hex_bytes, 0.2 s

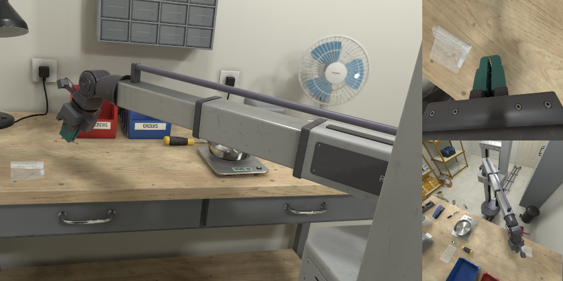R -344 405 1084, -45 86 23, 45 -1 89, 3. Base. Camera 498, 4 33 94, 99 -11 0

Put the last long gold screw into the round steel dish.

7F77FF80E7FF7EB800FF9800800800
